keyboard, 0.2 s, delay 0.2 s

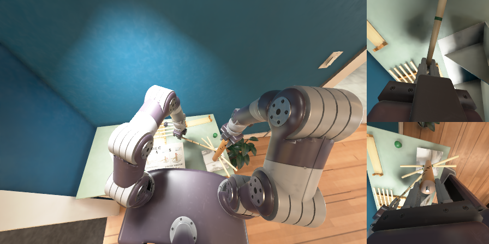R 231 608 292, 0 100 1, 52 1 -86, 37. L -24 767 404, 1 100 -1, -40 0 -92, 11. Base. Camera 933, 0 82 57, 100 0 0

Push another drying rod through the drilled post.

R> x10 L> d32 s14 x11
